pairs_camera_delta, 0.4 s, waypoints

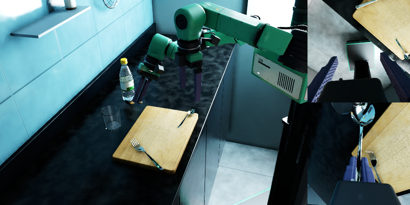R -64 -10 1165, -39 89 24, 89 29 35, 8. L 113 -37 943, 7 83 55, -40 -48 78, 80. Camera 813, -7 -83 -55

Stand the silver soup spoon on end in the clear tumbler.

R: position x=-72 y=-32 z=+3 rotation rx=-22.2 ry=+21.9 rz=+4.1 grip=-8 | L: position x=+0 y=+0 z=+0
